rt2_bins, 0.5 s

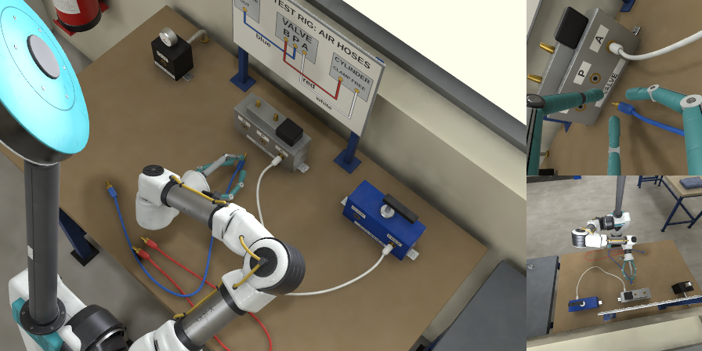R 668 -2 57, 90 -6 -44, -44 2 -90, 34, tips 0 -22 199, 20 12 199, -22 13 199. Base. Camera 82 -546 1556, 36 28 -89, 66 -75 3

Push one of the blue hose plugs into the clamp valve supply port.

0 92 128 149 130 158 135 206 128 128 128 127 128 128 130 128 128 128 128 128
